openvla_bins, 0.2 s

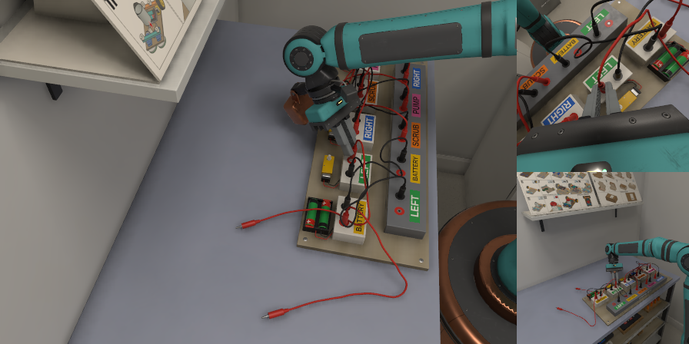R 196 -52 1037, 44 83 34, -70 56 -45, 11. Camera 852, 0 -63 -78

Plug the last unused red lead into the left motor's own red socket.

128 130 131 128 128 128 1
